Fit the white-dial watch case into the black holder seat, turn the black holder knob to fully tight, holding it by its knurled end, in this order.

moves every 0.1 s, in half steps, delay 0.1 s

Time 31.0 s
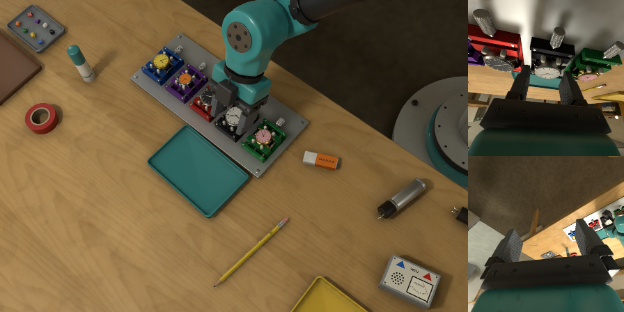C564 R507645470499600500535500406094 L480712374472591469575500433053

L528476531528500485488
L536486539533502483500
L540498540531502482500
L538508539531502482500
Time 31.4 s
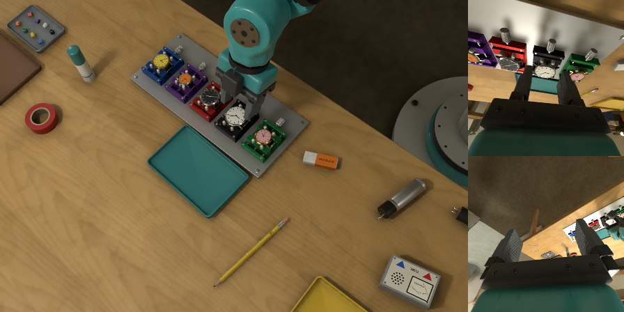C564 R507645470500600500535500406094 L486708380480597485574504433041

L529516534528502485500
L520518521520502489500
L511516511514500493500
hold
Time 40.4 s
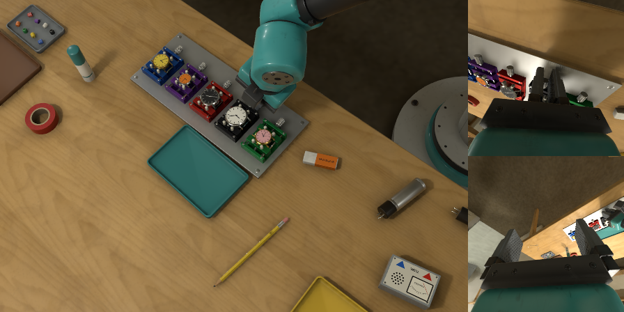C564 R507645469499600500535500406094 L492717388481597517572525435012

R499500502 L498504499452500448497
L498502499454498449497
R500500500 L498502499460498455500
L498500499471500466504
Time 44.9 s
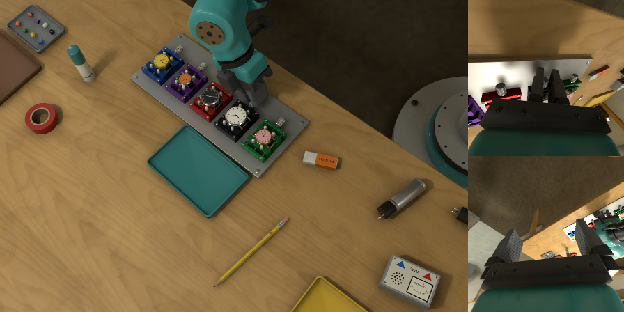C564 R507645469499600500535500406094 L492717388530592474568461438014

L499500497529500534500
R500500500 L499500502541500547500
L499498502547498554500
L501498503549500555500
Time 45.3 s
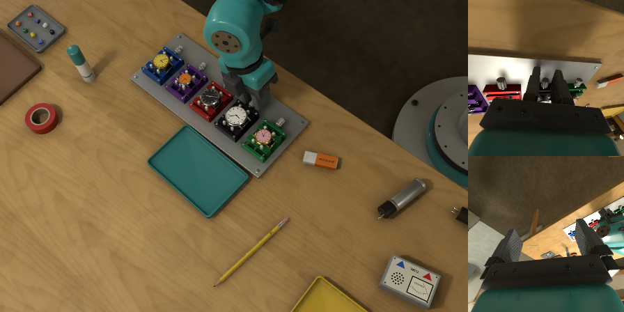C564 R507645470500600500535500406094 L492718387509599492574488433022

L502498501546500551500
L500498500536500539500
L498498499521500522492
L498500499499500497500
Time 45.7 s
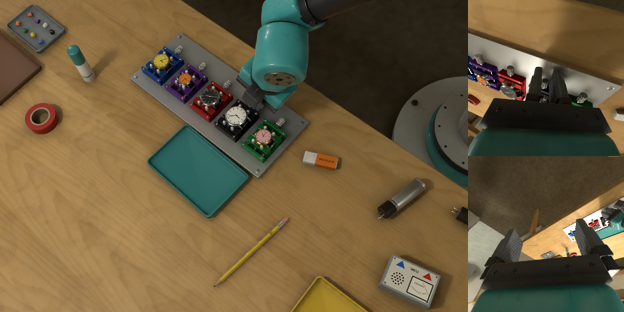C564 R507645469500600500535500406094 L492717388474594523570535437017

L500502500479500476500
L500504500464500457500
R500500500 L500504500453500446497
L500502500449498445504
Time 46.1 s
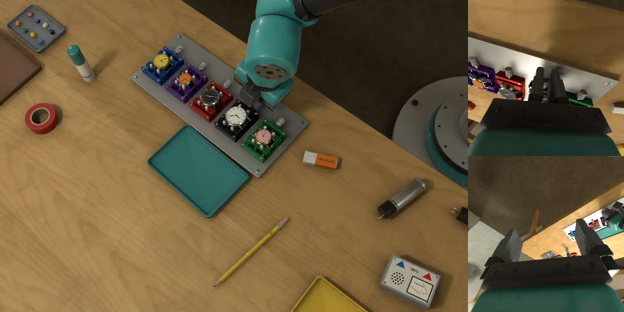C564 R507645469499600500535500406094 L492717388487599512573517434012

L498502499454500449500
L498500499462500456500
L498500499475498472510
L499500497493500495505
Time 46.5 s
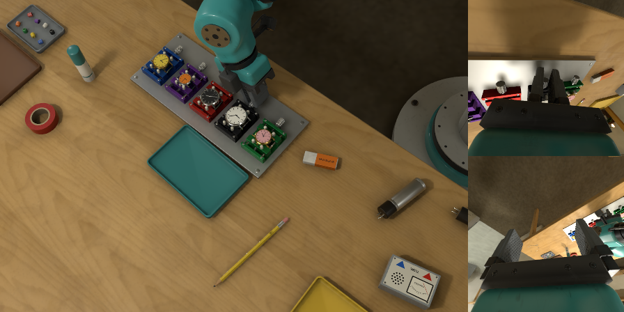C564 R507645469499600500535500406094 L492717388525594478570466437012

L499502497513500516500
L501500498529500534500
L499500502541500547500
R501500498 L499498502547500554500
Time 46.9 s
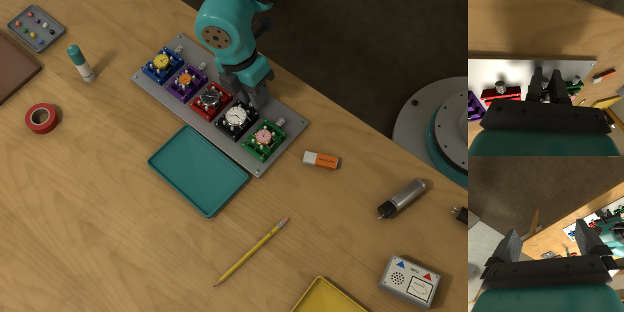C564 R507645470500600500535500406094 L492718387518597484572476435017

L501500503549500555500
L502498501545500549500
L500496500536500539500
L498498499520500521492
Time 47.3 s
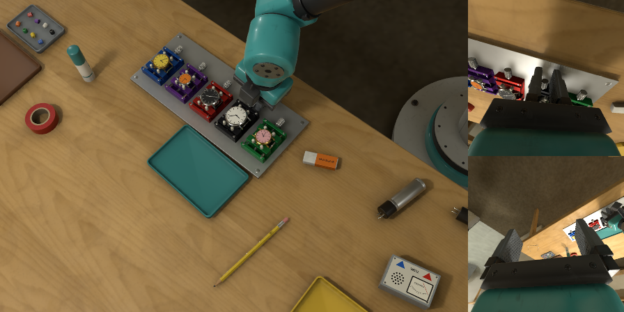C564 R507645469500600500535500406094 L492718388480596518571527435017

L498502499497500497500
R499500502 L499504502478500474500
L500504500462500456500
L500504500453500446500
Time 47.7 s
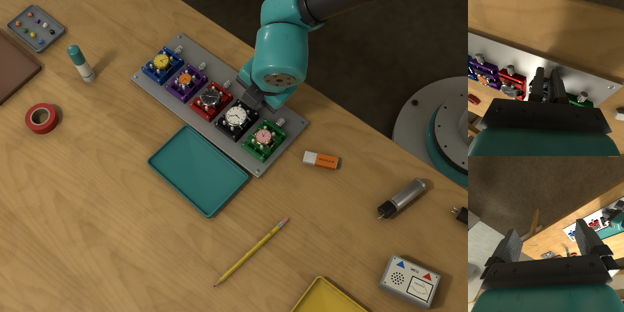C564 R507645470500600500535500406094 L492717388480596519571528436012

L500504500449498445496
L500504500454500449500
L500502500464500457500
L500500500475498472510
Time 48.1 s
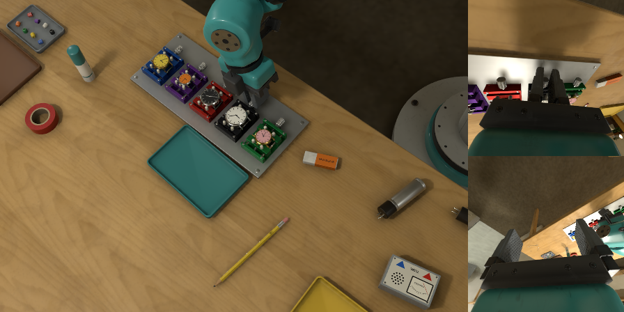C564 R507645470499600500535500406094 L492717388518597483572475435012

L500500500495498496505
L499502497515500517500
R501500498 L499500497531500536500
L499500502543500548500
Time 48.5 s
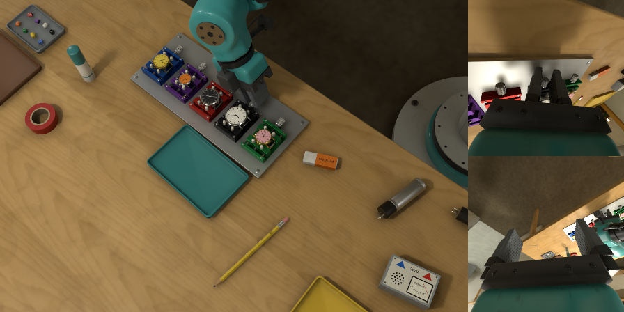C564 R507645470499600500535500406094 L492718387524595478570467437017

L501496503547498554500
L502500501551500555500
L499498502545500549500
R500500500 L498498499534500538500
